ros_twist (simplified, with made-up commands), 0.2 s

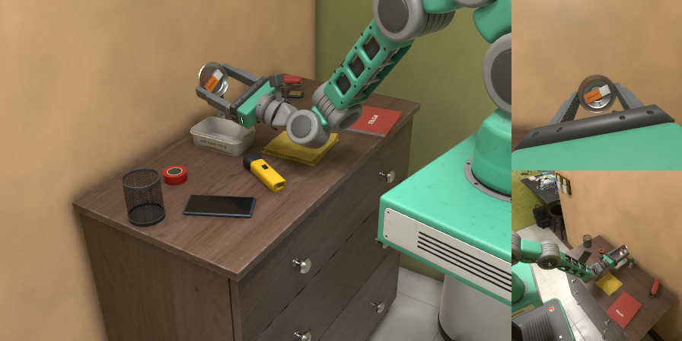R 762 -2 867, 98 10 17, 4 -95 30, 77. Camera -249 813 1396, 64 -58 -51, -69 -72 -4

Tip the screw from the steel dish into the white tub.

twist: {linear: {x: 0.000, y: 0.000, z: 0.000}, angular: {x: 0.00, y: 0.00, z: 0.00}}
gripper: {position: 0.067}
